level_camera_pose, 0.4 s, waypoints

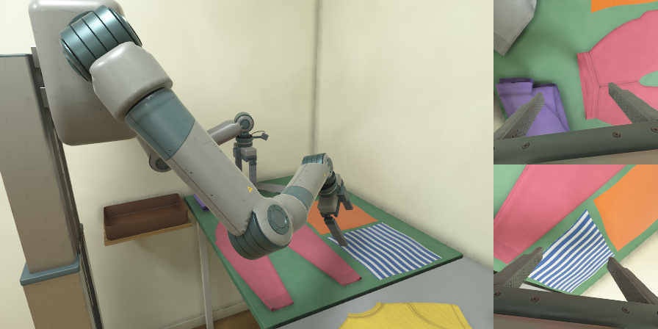R 296 531 928, 44 85 28, 33 -45 83, 128. L -20 523 1259, 0 100 0, 39 0 -92, 128. Base. Camera 1414, -1 33 94, 100 3 0
R574633482544585528533455583128 L495631565500600500539500408128 B500500500

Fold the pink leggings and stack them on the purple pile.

R568632464518598508579480558128
